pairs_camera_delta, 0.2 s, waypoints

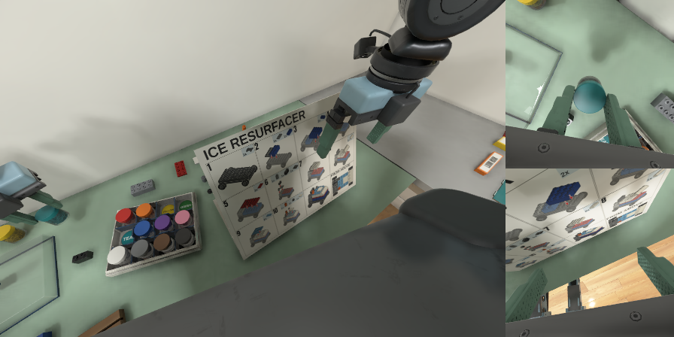R 189 -49 328, 0 60 80, 95 -26 20, 110. L -474 97 380, -11 54 84, 60 -63 49, 37. Base. Camera 477, 0 -60 -80

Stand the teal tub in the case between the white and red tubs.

R: position x=+0 y=+0 z=+0 | L: position x=+52 y=+9 z=-6 rotation rx=+0.0 ry=-2.1 rz=-2.8 grip=-5 | base forward=+0 left=+0 turn_left=+0.0
